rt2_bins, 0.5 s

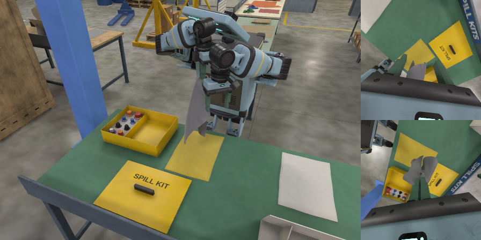R 416 21 530, -1 0 -100, 70 71 -1, 2. L 553 149 483, -1 0 -100, 71 -71 -1, 70. Base. Camera 1312 401 996, -71 -39 -59, -48 88 -1

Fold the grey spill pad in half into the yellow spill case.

0 128 128 128 128 128 128 252 128 128 128 128 128 128 93 126 137 188
